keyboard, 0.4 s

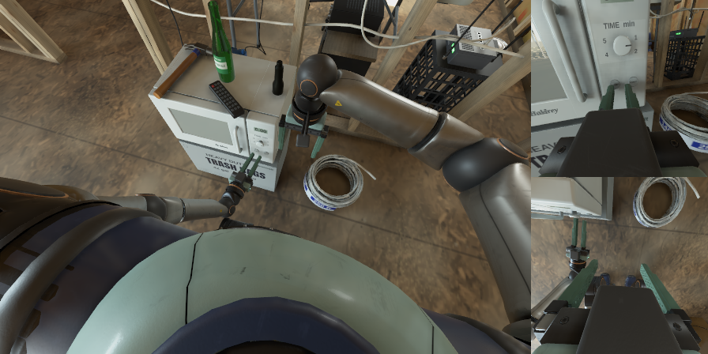R 87 474 300, 0 100 0, 95 0 -30, 80. L -39 697 403, 43 5 90, 90 1 -43, 19. Camera 1077, 0 91 42, 100 0 0

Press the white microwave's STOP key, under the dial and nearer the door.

L> a14 s37 e8 z58
